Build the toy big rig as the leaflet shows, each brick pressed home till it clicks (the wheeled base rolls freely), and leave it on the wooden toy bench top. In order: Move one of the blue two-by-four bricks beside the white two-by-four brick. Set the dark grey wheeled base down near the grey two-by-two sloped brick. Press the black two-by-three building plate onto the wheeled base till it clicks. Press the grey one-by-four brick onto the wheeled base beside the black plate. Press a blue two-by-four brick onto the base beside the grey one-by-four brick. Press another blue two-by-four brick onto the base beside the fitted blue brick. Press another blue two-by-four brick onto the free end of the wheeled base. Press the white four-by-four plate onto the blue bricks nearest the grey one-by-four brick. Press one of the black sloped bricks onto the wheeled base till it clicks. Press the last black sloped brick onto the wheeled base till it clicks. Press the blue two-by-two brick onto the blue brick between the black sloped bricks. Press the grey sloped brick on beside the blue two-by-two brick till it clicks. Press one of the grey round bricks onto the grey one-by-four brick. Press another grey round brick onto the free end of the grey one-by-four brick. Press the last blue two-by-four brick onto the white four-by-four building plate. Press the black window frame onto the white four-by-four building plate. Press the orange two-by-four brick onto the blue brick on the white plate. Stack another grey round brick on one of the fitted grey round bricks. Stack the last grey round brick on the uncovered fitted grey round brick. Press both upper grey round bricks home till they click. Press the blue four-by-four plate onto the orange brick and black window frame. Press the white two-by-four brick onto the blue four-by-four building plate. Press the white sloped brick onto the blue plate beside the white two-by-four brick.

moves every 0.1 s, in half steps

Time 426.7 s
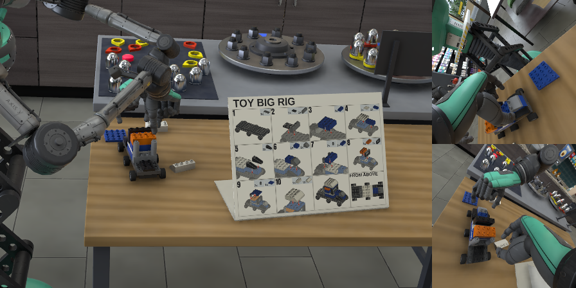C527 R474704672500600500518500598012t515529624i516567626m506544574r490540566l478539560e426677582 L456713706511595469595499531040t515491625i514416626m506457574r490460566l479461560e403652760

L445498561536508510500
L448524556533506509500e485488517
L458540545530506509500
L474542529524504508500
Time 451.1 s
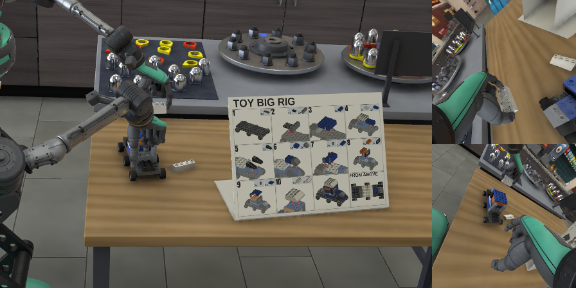C527 R468705632500600500522500598051t515502624i515592625m506544574r490540566l478539560e409672549 L470711723501600500403501474038t515490624i515417626m506456563r490459557l479459552e383649773

L492456402500496500500
L492464397500496500500
L492476395500496500500r500499499
L491482393500496500500e572528442
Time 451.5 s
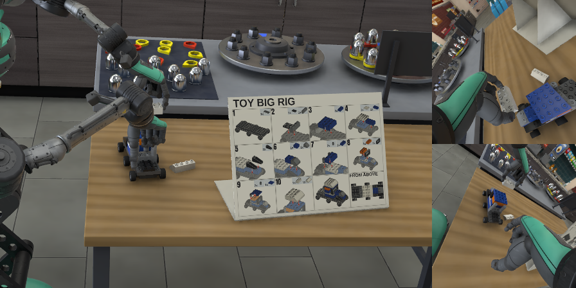C527 R468705632500600500522500598051t515502624i515592625m506544574r490540566l478539560e409672549 L469704702501600500404501471039t515490624i515417626m506455563r490458556l478458551e395653765

L492492397500496500500e569526437
L493496406500496500500e559524437
L494502430
L495506453
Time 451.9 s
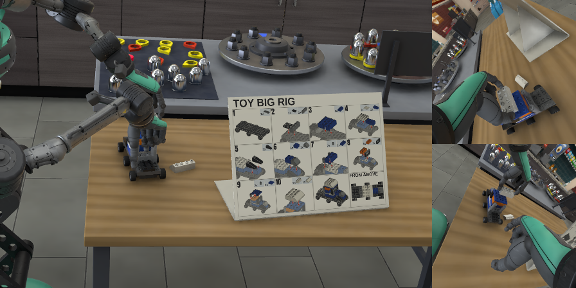C527 R468705632500600500522500598051t515502624i515592625m506544574r490540566l478539560e409672549 L467703683501600500405501469039t515490624i515417626m506455563r490458556l478458551e408658753

L496506476
hold
hold
hold
hold
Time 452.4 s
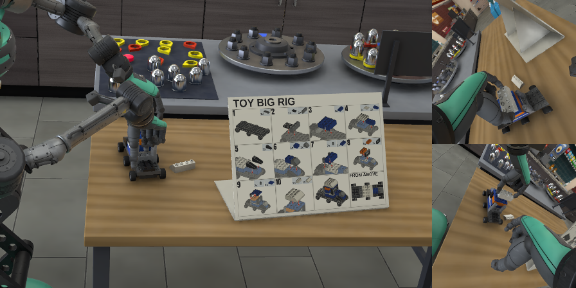C527 R468705632500600500522500598051t515502624i515592625m506544574r490540566l478539560e409672549 L467703680501600500405501469039t515490624i515417626m506455563r490458556l478458551e409659751

L499508503498498501500
L500514507
L499516506
L499514503
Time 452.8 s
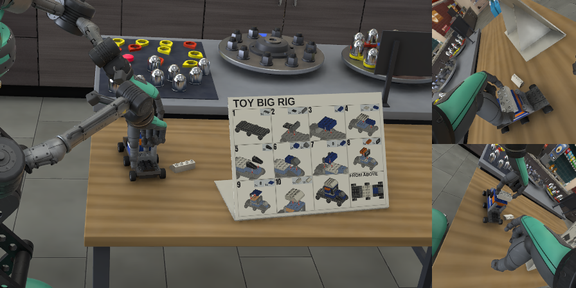C527 R468705632500600500522500598051t515502624i515592625m506544574r490540566l478539560e409672549 L467706680500600500405500468039t515489624i515417626m506455563r490458556l478458551e408660751

hold
hold
L500500500
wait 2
L497500499
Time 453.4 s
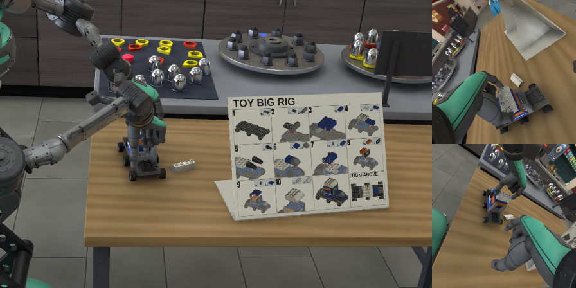C527 R468705632500600500522500598051t515502624i515592625m506544574r490540566l478539560e409672549 L467707681500600500405500468039t515490624i515417626m506455563r490458556l478458551e408661751

L497502499497502499500
L500504500
L500504500
L500504500
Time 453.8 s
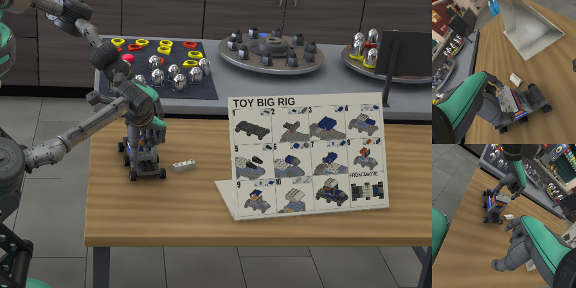C527 R468705632500600500522500598051t515502624i515592625m506544574r490540566l478539560e409672549 L467708681501600498405500469039t515489624i515417626m506455563r490458556l478458551e407661752

L500504500
hold
hold
Lt502466493i504533493
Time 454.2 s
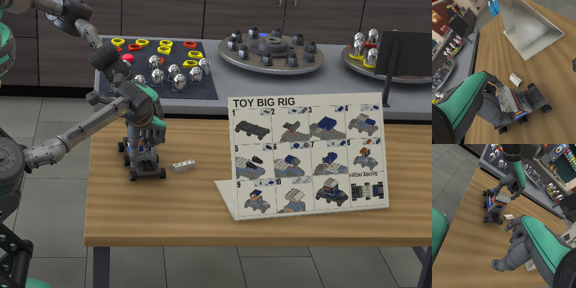C527 R468705632500600500522500598051t515502624i515592625m506544574r490540566l478539560e409672549 L467708680501600498405500469039t515490624i515417626m506455563r490458556l478458551e407661752

L500504500t502461491i504537491
L500508500t503459489i504539489r500499500
L500512500
L501516502501500502500i505539489
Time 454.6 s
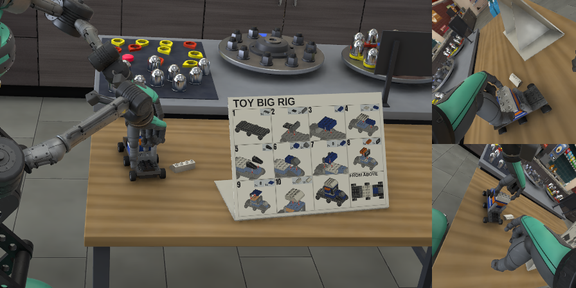C527 R468705632500600500522500598051t515502624i515592625m506544574r490540566l478539560e409672549 L467708680501600498405501469038t514489624i514417625m506455563r490457556l478458551e407661751

L501520502
L499524503501498504500
L501528504499500506500
L501532504499500506500
